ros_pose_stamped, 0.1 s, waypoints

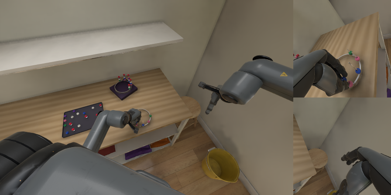R 520 -144 1073, 0 0 -100, 96 -28 0, 96, tips 17 -13 122, 29 106 123, 6 107 125, -18 107 121. L 399 206 852, -1 1 -100, -100 10 1, 9, tips 17 -33 124, 25 -58 125, 6 -59 125, -13 -41 60. Camera 121 28 1500, 58 23 -78, 36 -93 0
right_pose: {position: {x: 0.5200, y: -0.1442, z: 1.0735}, orientation: {x: -0.799, y: -0.601, z: 0.000, w: 0.001}}
right_gripper: {position: 0.0960}
right_thumb: {thumb_x: 0.0169, thumb_y: -0.0127, thumb_z: 0.1219}
right_index: {index_x: 0.0291, index_y: 0.1060, index_z: 0.1235}
right_middle: {middle_x: 0.0056, middle_y: 0.1070, middle_z: 0.1246}
right_ring: {ring_x: -0.0180, ring_y: 0.1068, ring_z: 0.1211}
left_pose: {position: {x: 0.3990, y: 0.2063, z: 0.8523}, orientation: {x: -0.672, y: 0.741, z: 0.004, w: 0.000}}
left_gripper: {position: 0.0092}
left_thumb: {thumb_x: 0.0167, thumb_y: -0.0330, thumb_z: 0.1240}
left_index: {index_x: 0.0245, index_y: -0.0583, index_z: 0.1250}
left_middle: {middle_x: 0.0056, middle_y: -0.0591, middle_z: 0.1249}
left_ring: {ring_x: -0.0133, ring_y: -0.0412, ring_z: 0.0599}

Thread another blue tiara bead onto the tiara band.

right_pose: {position: {x: 0.5203, y: -0.1440, z: 1.0738}, orientation: {x: -0.797, y: -0.604, z: 0.001, w: 0.002}}
left_pose: {position: {x: 0.3985, y: 0.2062, z: 0.8345}, orientation: {x: -0.670, y: 0.742, z: 0.006, w: -0.005}}
left_gripper: {position: 0.0000}
left_thumb: {thumb_x: 0.0176, thumb_y: -0.0392, thumb_z: 0.1225}
left_index: {index_x: 0.0237, index_y: -0.0556, index_z: 0.1248}
left_middle: {middle_x: 0.0056, middle_y: -0.0562, middle_z: 0.1236}
left_ring: {ring_x: -0.0132, ring_y: -0.0412, ring_z: 0.0598}
